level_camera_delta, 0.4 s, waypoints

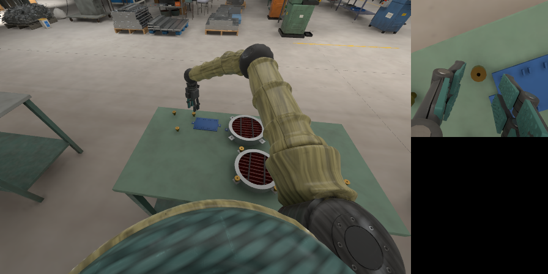R -87 686 883, 0 100 0, 71 0 -71, 48. Base. Camera 778, 0 76 65, 100 0 0

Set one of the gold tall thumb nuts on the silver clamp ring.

R499551500501499500492 B500500500
